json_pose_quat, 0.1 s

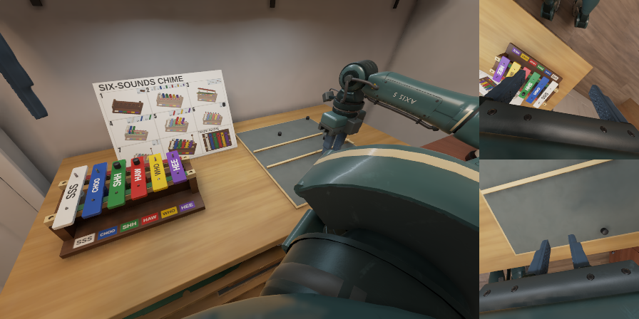R 186 -587 114, -1 0 -100, -40 -92 0, 32. L 353 -2 369, 0 0 -100, 0 100 0, 110. Base. Head -48 38. Camera 87 -64 440, 52 -59 -62, -75 -67 0
{"right": {"position": [0.186, -0.587, 0.114], "rotation": [0.001, 0.979, -0.202, -0.004], "gripper": 0.032}, "left": {"position": [0.353, -0.002, 0.369], "rotation": [0.000, 0.000, 1.000, -0.001], "gripper": 0.110}, "base": [0.000, 0.000, 0.000], "head": [-0.842, 0.670]}

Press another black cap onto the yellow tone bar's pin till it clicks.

{"right": {"position": [0.150, -0.624, 0.097], "rotation": [0.002, 0.979, -0.202, -0.005]}, "head": [-0.840, 0.669]}
